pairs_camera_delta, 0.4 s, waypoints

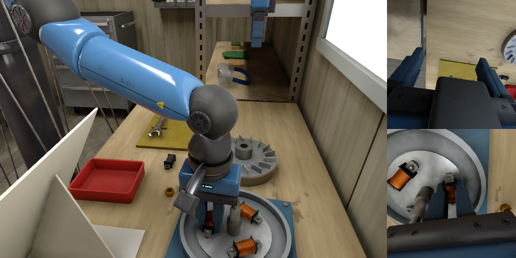R 30 169 471, 2 86 50, -97 -10 22, 18. L 195 -281 809, 2 86 50, -16 50 -85, 94. Base. Camera 424, -2 -86 -50

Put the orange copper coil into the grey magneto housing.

R: position x=-1 y=+1 z=+1 rotation rx=+0.0 ry=+0.0 rz=-0.1 grip=+10 | L: position x=+0 y=+0 z=+0 | base forward=+0 left=+0 turn_left=+0.0
